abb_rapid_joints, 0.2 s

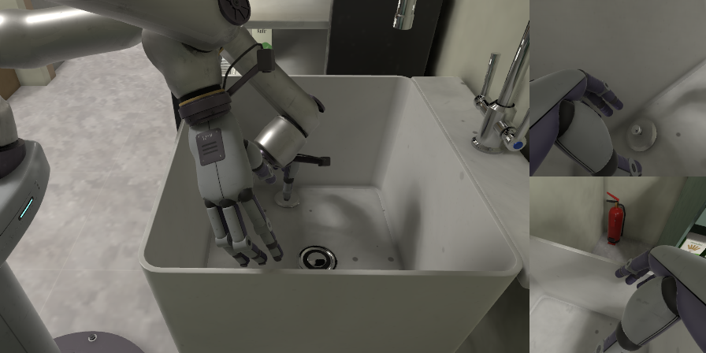R joints -31 53 77 123 -69 -24, 563 -6 327, 42 20 -89, 4 -98 -20, 106, tips 16 -12 136, 28 115 137, 6 116 138, -18 116 134. L joints 6 71 63 106 -68 -51, 588 349 96, 0 12 -99, -1 -99 -12, 75, tips 16 -5 137, 27 -97 139, 5 -97 138, -16 -98 134. Camera 590 -413 717, -6 78 -63, 100 8 0
T_ROB_R: MoveAbsJ [-30.9,52.9,76.8,123.4,-68.6,-23.9], vmax, fine, tool0;
T_ROB_R: g_MoveTo 105.6;
T_ROB_R: Set_thumb [16.4,-12.1,135.7];
T_ROB_R: Set_index [28.4,114.7,137.3];
T_ROB_R: Set_middle [5.5,115.7,137.9];
T_ROB_R: Set_ring [-17.6,115.8,133.9];
T_ROB_L: MoveAbsJ [5.8,71.2,62.5,105.5,-67.9,-51.1], vmax, fine, tool0;
T_ROB_L: g_MoveTo 75.2;
T_ROB_L: Set_thumb [16.2,-5.2,137.0];
T_ROB_L: Set_index [26.6,-96.8,138.5];
T_ROB_L: Set_middle [5.5,-97.0,137.7];
T_ROB_L: Set_ring [-16.0,-97.7,133.6];

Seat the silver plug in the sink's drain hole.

T_ROB_L: MoveAbsJ [6.4,72.5,61.7,104.9,-67.3,-50.8], vmax, fine, tool0;
T_ROB_L: g_MoveTo 74.7;
T_ROB_L: Set_thumb [16.2,-5.3,137.0];
T_ROB_L: Set_index [26.3,-97.0,138.5];
T_ROB_L: Set_middle [5.5,-97.2,137.7];
T_ROB_L: Set_ring [-15.6,-97.5,133.3];
